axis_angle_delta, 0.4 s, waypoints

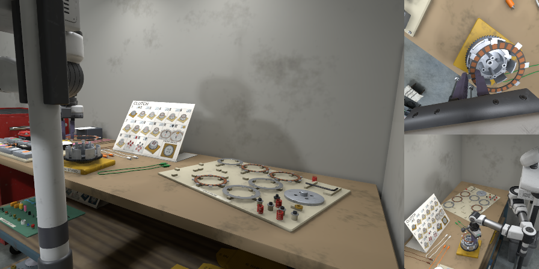R 496 296 128, 0 0 -100, 75 -66 0, 18. Base. Camera -174 -592 299, 90 42 -14, 43 -90 4

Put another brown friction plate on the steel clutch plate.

position: 0.0 0.1 -0.5; rotation: 0.89 0.44 -0.06 0.1; gripper: 0.9
base: -0.1 0.0 0.0
